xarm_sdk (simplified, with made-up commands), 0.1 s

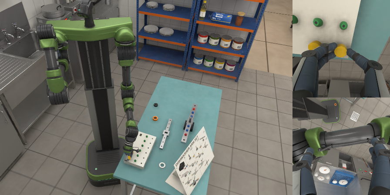R 253 -203 1658, 0 0 -100, 100 0 0, 126, tips 0 -75 146, 12 74 147, -12 74 147. L 489 179 909, 0 0 -100, 87 -49 0, 21, tips 0 20 145, 12 -18 147, -12 -19 147. Base. Camera 1488 93 2451, -72 15 -68, 17 98 3
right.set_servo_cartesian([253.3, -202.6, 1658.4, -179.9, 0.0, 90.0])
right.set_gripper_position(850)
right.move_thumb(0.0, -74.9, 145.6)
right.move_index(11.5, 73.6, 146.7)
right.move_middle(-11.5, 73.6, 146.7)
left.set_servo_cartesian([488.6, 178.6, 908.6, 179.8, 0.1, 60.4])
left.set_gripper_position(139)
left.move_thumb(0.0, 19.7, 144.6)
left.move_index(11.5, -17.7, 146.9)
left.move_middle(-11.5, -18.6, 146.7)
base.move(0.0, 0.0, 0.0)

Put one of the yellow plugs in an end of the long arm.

right.set_servo_cartesian([253.1, -202.7, 1658.4, -179.9, 0.1, 90.0])
left.set_servo_cartesian([488.2, 183.2, 923.0, 179.8, 0.1, 60.9])
left.set_gripper_position(37)
left.move_thumb(0.0, 8.2, 140.6)
left.move_index(11.5, -7.5, 143.2)
left.move_middle(-11.5, -8.6, 142.7)
base.move(0.0, 0.3, 0.0)
